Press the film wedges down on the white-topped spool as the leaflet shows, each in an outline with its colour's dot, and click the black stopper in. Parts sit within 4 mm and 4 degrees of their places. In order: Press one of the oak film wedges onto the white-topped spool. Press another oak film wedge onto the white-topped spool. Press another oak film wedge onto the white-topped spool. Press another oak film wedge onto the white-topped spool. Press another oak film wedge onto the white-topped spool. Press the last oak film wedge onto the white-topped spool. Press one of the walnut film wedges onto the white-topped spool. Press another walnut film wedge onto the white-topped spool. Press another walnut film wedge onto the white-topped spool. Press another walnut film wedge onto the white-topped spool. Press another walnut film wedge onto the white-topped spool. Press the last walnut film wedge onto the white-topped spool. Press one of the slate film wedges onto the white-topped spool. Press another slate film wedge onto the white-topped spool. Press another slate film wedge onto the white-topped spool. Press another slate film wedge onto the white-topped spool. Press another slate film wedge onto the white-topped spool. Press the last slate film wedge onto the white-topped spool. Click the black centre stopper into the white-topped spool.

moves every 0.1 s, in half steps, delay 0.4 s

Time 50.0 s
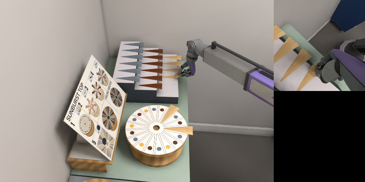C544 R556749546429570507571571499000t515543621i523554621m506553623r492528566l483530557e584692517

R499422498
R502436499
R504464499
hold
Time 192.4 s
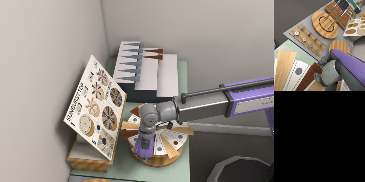C544 R502735400501590543480543412022t515531622i523566623m507568622r492529569l482531562e529677408

R502524500i500497500r500501502l500501502
R500510498
R495496486499506496500
R490484475498510491500
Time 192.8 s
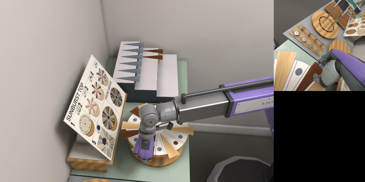C544 R502736400500590543481543412024t515529622i524569623m506567623r491530576l482531568e529678408

R491462477497508489500
R496442491497504489500
R502436507
R508446518
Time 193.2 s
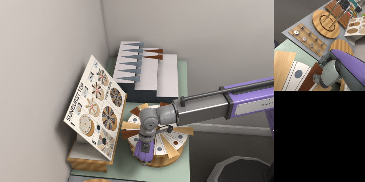C544 R502739398502590543480543412023t515528622i524566623m506566623r491531578l482532570e528681407

R516466543
R522484568
R529504590500508500500
R533516599500516500500
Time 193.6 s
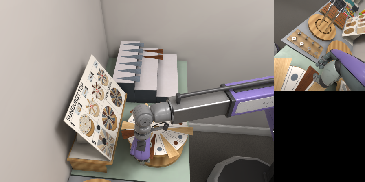C544 R501730395510590542479543412022t515529622i524566623m506566623r491531578l482532570e523673405

R537526598500514500500
R537530588
R533536566
R523534539
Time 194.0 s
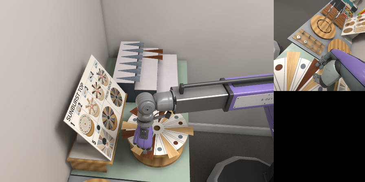C544 R505726407510591541478542412022t515529622i524566623m506566623r491531578l482532570e527670416

R514524518
R503506503
R491490479
R481482460
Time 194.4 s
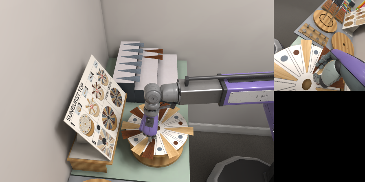C544 R511733424513591540472542414022t515529622i524566623m506566623r491531578l482532570e534675430

R486492465i500501500
R496510484
R502514499
R500504498
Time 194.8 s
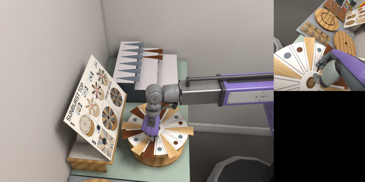C544 R512735425513591540472542414021t515529622i524565623m506566623r491531578l482532570e535677431

R490492483
R480484466
R483492471
R495510488
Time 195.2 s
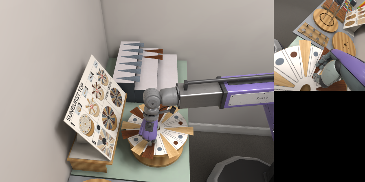C544 R510735420513590541472543414021t515529622i524565622m506565623r491531578l482532570e533677427

R502514500
R500504498
R496492484
R491482469
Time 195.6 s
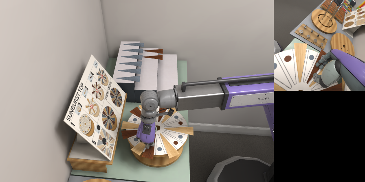C544 R507734415513590541472543414022t515529622i524566623m506566623r491531578l482532570e530676422

R492492473
R499510489
R502514500
hold
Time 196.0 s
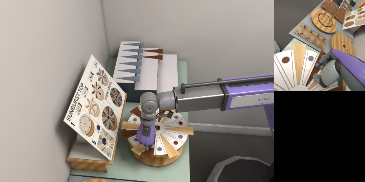C544 R507735414513591540472543414021t515529622i524565622m506565623r491531578l482532570e529677421

hold
R506482526500504500500t500499500i500503501m501502501
R511462554500512498500
R516456593502540499500i500501500m500501500
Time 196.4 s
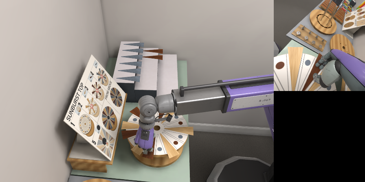C544 R506735410513590541472543414021t515529622i523565622m506565623r491531578l482532570e528677418

R519466620505570497500
R521476637507594496500
R520484639506602493500
R521492637506604491500
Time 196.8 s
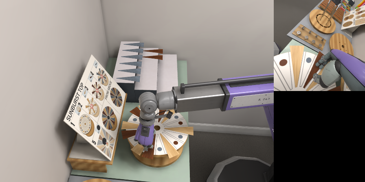C544 R506732414515591540470543415023t515529622i524567623m507567623r491531578l482532570e529675422

R521496637504608491500
R522498634502608492500
R522498632502608492500
R523500628500608492500
